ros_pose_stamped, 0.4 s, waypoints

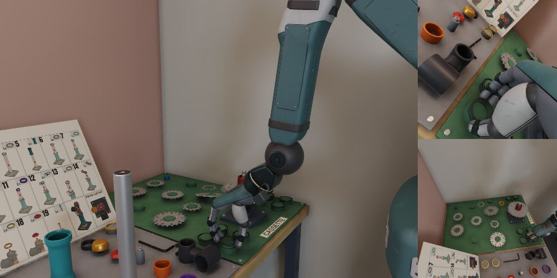R 474 39 29, 2 0 -100, 100 6 2, 36, tips 15 21 124, 21 72 125, 4 72 125. Base. Camera 91 632 405, 58 -79 -20, -81 -59 -1
pose: {position: {x: 0.4745, y: 0.0385, z: 0.0295}, orientation: {x: 0.687, y: 0.727, z: 0.007, w: 0.006}}
gripper: {position: 0.0360}
thumb: {thumb_x: 0.0149, thumb_y: 0.0210, thumb_z: 0.1245}
index: {index_x: 0.0213, index_y: 0.0721, index_z: 0.1253}
middle: {middle_x: 0.0038, middle_y: 0.0718, middle_z: 0.1252}
base: {forward: 0.0000, left: 0.0000, turn_left: 0.000}

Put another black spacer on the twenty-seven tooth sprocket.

pose: {position: {x: 0.4853, y: 0.0093, z: 0.0869}, orientation: {x: 0.713, y: 0.702, z: 0.007, w: 0.007}}
gripper: {position: 0.0206}
thumb: {thumb_x: 0.0159, thumb_y: 0.0259, thumb_z: 0.1235}
index: {index_x: 0.0213, index_y: 0.0690, index_z: 0.1243}
middle: {middle_x: 0.0039, middle_y: 0.0711, middle_z: 0.1246}
base: {forward: 0.0001, left: 0.0000, turn_left: 0.000}
